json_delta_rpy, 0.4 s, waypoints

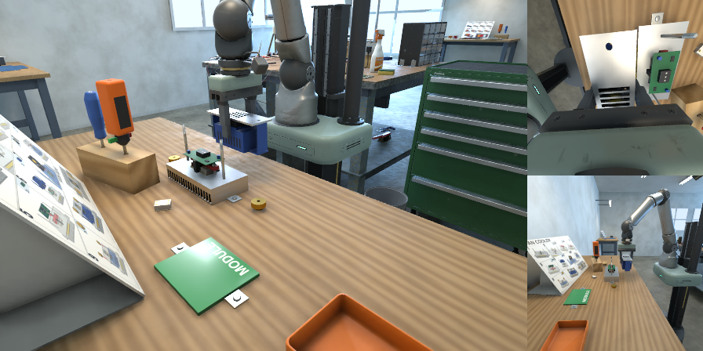R 432 178 105, 0 0 -100, 100 -1 0, 58. Base. Camera 874 744 321, -61 -67 -42, -73 68 -2

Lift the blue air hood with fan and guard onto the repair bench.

{"arm": {"position": {"x": -11.6, "y": 0.1, "z": -57.0}, "rotation": {"roll": 0.0, "pitch": 0.1, "yaw": 0.0}, "grip": 0.43}}
